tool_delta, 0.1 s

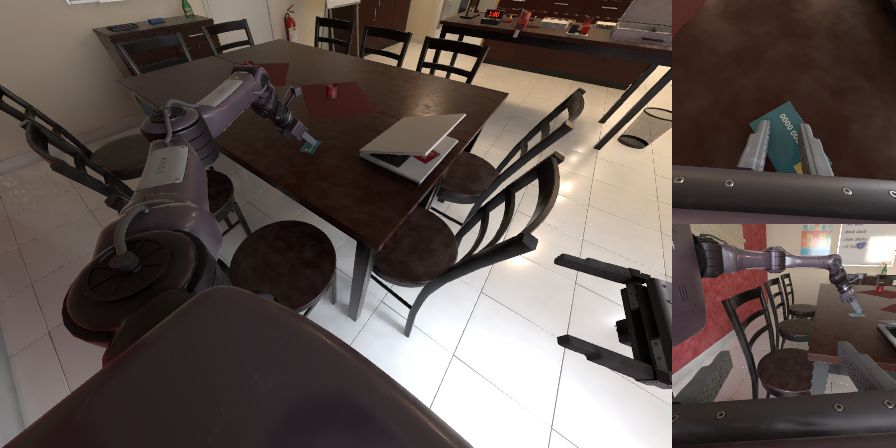R 318 300 114, -89 7 45, 44 -10 89, 110. L -96 437 758, 53 77 37, 57 0 -82, 29. Camera 459, 0 77 63, 100 0 0

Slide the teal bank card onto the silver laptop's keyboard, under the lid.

R500501501499500502492 L495498508500500500500
